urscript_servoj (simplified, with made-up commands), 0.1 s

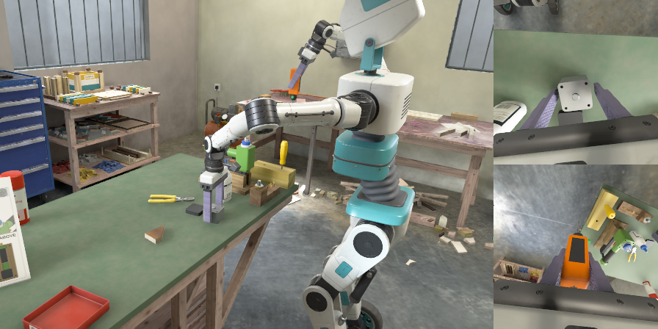R joints 142 52 -106 118 110 -84 54, 428 -195 1166, 42 7 -91, -17 99 0, 42. L joints 95 56 -125 91 -87 59 -138, 462 363 773, 0 0 -100, -14 99 0, 80. Torso joints 356. Base. Camera -213 1430 1429, 43 -83 -35, -88 -48 5
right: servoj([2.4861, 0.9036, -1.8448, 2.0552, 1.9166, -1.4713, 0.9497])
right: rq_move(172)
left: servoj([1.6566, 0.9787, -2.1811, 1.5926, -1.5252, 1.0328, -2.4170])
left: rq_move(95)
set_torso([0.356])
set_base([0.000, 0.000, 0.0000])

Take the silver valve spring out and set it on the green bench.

right: servoj([2.4884, 0.9039, -1.8428, 2.0548, 1.9190, -1.4738, 0.9497])
right: rq_move(192)
left: servoj([1.6824, 0.9936, -2.1738, 1.6128, -1.5221, 1.0605, -2.4153])
